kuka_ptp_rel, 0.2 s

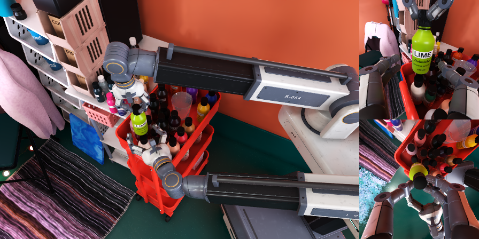R joints 20 101 237 -5 -104 166, 640 -405 1037, -7 -6 -100, -99 12 7, 18, tips 0 -17 144, 12 20 146, -12 15 145. L joints -28 75 215 87 -50 -9, 635 -356 948, 17 -96 -20, -98 -17 0, 78, tips 0 48 145, 12 -47 147, -12 -47 147. Torso joints 648. Camera 668 144 1763, -18 -52 -83, -95 32 0

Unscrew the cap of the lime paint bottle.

R: PTP_REL {A1 0.05, A2 0.06, A3 -0.2, A4 0.03, A5 -0.13, A6 0.65}
R: GRIP(2.7)
L: PTP_REL {A1 -1.99, A2 -0.11, A3 16.3, A4 0.45, A5 2.21, A6 0.17}
L: GRIP(78.6)
